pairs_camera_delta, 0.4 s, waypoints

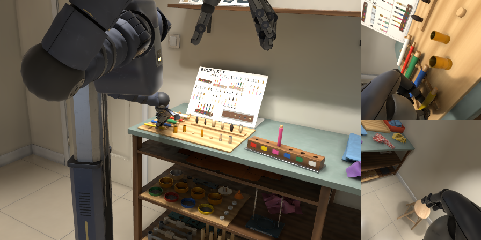R 86 -137 586, -3 94 33, 100 6 -7, 96, tips 15 -12 123, 21 106 124, 4 106 125, -13 107 122, -28 104 102. L -110 31 1746, -46 72 52, -52 26 -81, 1, tips 15 -35 124, 16 -58 126, 7 -43 72, -10 -40 64, -21 -39 58. Base. Camera 643, 3 -94 -33

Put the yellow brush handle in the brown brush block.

R: position x=+0 y=+0 z=+0 | L: position x=+1 y=-33 z=-12 rotation rx=-0.5 ry=+0.3 rz=-0.4 grip=-1 thumb thumb_x=+1 thumb_y=-5 thumb_z=-1 index index_x=+1 index_y=+6 index_z=-2 middle middle_x=+0 middle_y=+0 middle_z=-3 ring ring_x=+0 ring_y=+0 ring_z=-2 little little_x=+0 little_y=+0 little_z=-2 | base forward=+0 left=+0 turn_left=+0.0
